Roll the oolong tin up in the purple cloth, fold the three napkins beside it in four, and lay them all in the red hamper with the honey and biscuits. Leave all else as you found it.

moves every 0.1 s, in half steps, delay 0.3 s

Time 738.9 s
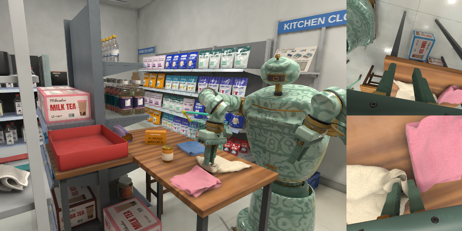C511 R534585435489599492417486445015e544528512 L602571414479594527418499442031e675554385

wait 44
R503498501500500500515
hold
hold
R500498500
R500496500 L501498502500498500500
R499482503498502501500 L501500502497492497500
R500464504498506501503 L501500502495486493500
R498452505500508500503 L498500505494484491500
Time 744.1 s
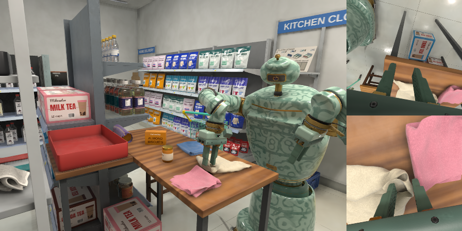C511 R534585435489599492417486445030e544528512 L602571414479594527419499442031e675554385

R497452508499508498500 L496500506494482491500
R496464512501514497500 L494502507494482491500
R495476521500522496500 L490502508494482491500
R498482529502528495500 L489504511495484493500
R499484541502528495500e480492530 L488504513493484494500
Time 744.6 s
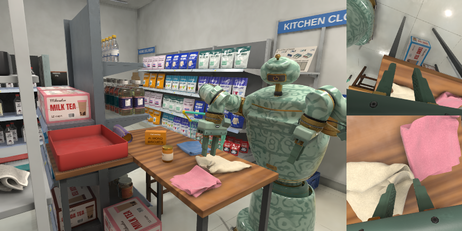C511 R534575437489599492414487451033e545523513 L601571415483596521427502431031e673552385

R501486551502526495500e471494542 L487504516493482492500
R500486560502528493500 L484502519494482491500
R502488570502528493500 L484504519494484491500
R502490577504526494500 L484504519494484491500
R504492587504526494500 L481504523494482491500
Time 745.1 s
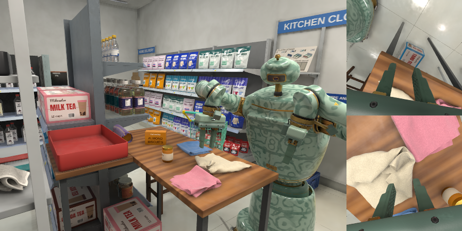C511 R533571447492600496404492473033e541521520 L598573419487598513440502420031e667548385

R505492593503528492500 L479504523495482493500
R504494602502528493500 L479506523495484493500
R503496600502526493500 L481506523495484493500
R502498564502516495500 L489502515496490495500
R503498523
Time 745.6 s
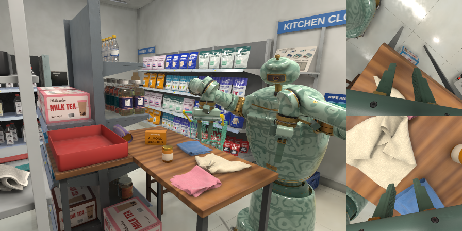C511 R534568469497600499400497499033e532518539 L593574424493600506453503412031e657544386

hold
hold
R512510497 L494500511500486500500
R523520493500504500500 L488502518500472500500
R529526491 L486504519499466498500
